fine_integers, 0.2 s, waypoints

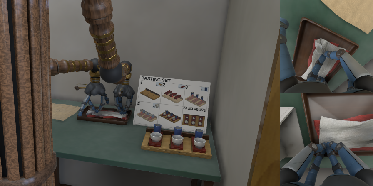R 754 -226 29, 0 0 -100, 71 70 0, 0, tips 0 -8 179, 11 0 180, 0 7 181, -11 0 180. L 702 -58 36, 0 -1 -100, 31 95 0, 0, tips 0 4 175, 139 0 161, 0 -15 176, -139 0 161. Base. Camera -776 -558 617, 95 14 -28, 17 -98 6
75352,-22614,2865,-12097,-28979,-18,0,0,-774,17919,1055,13,18024,-32,742,18089,-1082,-40,18026,70172,-5764,3557,4928,31026,-80,0,0,436,17466,13922,-9,16111,-32,-1477,17632,-13897,-25,16117,0,0,0

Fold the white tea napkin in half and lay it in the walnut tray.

75346,-22605,2856,-12098,-28980,-15,0,0,2169,15846,-3188,8,14554,-18,-3554,14651,3154,-12,14643,70341,-5753,3850,4790,31029,60,0,0,-1002,16440,13943,-9,16052,-23,65,16778,-13857,-27,16070,-6,0,-2
